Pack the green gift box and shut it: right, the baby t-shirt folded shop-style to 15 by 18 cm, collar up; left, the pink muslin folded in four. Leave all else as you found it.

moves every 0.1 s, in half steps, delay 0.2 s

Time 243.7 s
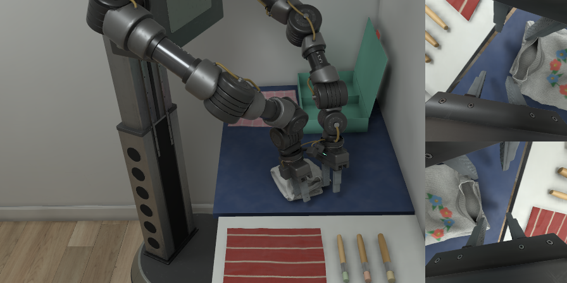C536 R544768542519597484538478410043e496662518 L567767550498597475460522589044e554661614

R503498494 L503498494497502497500
R504496490496500499500 L505496489497500497500
R505492486496500499503 L507492484497498497503
R505488489497502497500 L505488486496498499500
R504482490497502497504 L504482490497500500504
R501472499500500500500 L500472500500500500500
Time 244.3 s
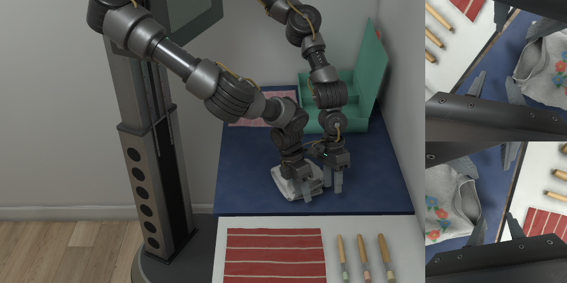C536 R545766540520596482538475411043e496661518 L568766547499596472461525588044e553661613

R497464509504500501503 L496462507504500501500
R493462516506500503500 L495462517506500503500
R489468520507500504500 L491468522507500504504
R489480526510500504500 L488480524510500504500
R488492530510500504503 L488492527510500504500
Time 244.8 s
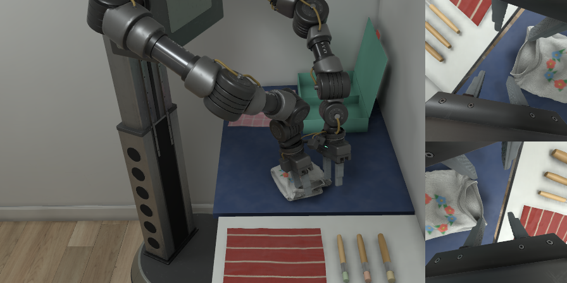C536 R544758542520597485537478410050e496657514 L567758550498597475460522589052e561654617

R485500533510498504500e503498503 L485500533511502505500
R484502537511498505500 L483502539513502507503
R482502543513500507500 L480504544513500507500
R479504549514500508500 L479506549513500507500
R479506549514498505500 L479506549514502505500
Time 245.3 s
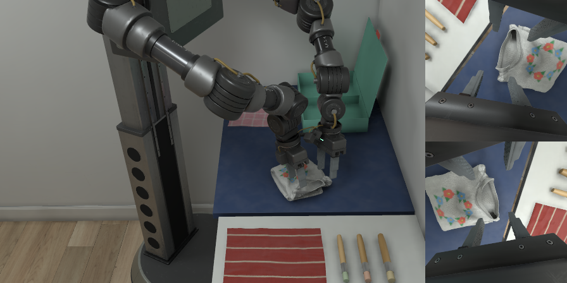C536 R541757549516598493538487409053e496656513 L564757557494599484460512591055e562652618

R480508544513498504503 L479506543514502505500
R484506532510500504500 L485506533510500504500
R491502522507500504500 L489504520506500503500
L496502510503500503500
hold
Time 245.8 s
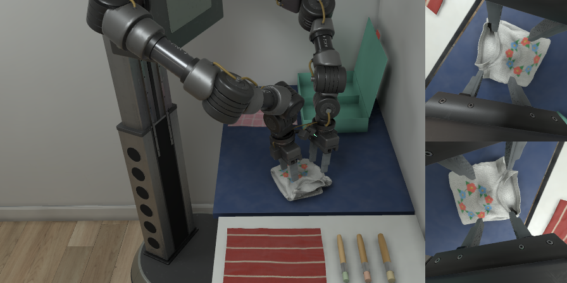C536 R537759560512599504539499408056e495660515 L559759568490599494460502592055e564653621

hold
hold
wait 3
R500504500 L499502501
R499508499 L497508500
R496516499 L493514499500502500500
